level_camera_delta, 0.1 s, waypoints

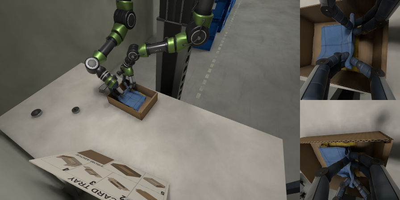R -196 633 586, 30 95 -4, -80 28 53, 0, tips 0 -8 143, 12 8 145, -12 8 145. L -150 632 655, 2 90 -43, -80 27 53, 0, tips 0 8 144, 12 -9 145, -12 -9 145. Base. Camera 693, -1 76 66, 100 2 0

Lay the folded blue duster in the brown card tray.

R498500500501500501500t500507497i500494498m500495498 L500500500501500501501t500499500i500502499m500502499
